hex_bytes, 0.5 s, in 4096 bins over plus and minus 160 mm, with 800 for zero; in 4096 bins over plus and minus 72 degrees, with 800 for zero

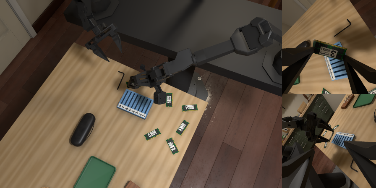R -142 949 609, 55 49 -67, -82 44 -35, 66. L -55 1029 506, -63 77 7, 73 56 38, 64. Camera 1162, -3 91 41, 100 3 0

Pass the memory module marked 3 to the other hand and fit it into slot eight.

80A8819E082A7919A092D8138237FD7F1814D9F121
